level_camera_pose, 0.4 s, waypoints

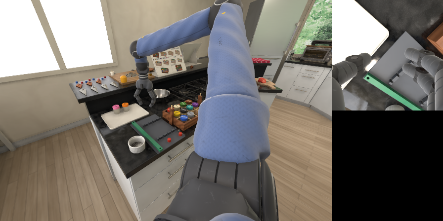R -142 429 802, 1 100 0, 97 -1 -22, 57, tips 0 -41 176, 15 39 178, -15 39 178. Base. Head -59 31. Camera 543, 0 52 85, 100 0 0
R464607451501600500597499478057t500500500i500500500m500500500 B500500500 E500500

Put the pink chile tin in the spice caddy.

R426609459499600500594501465057m500501500
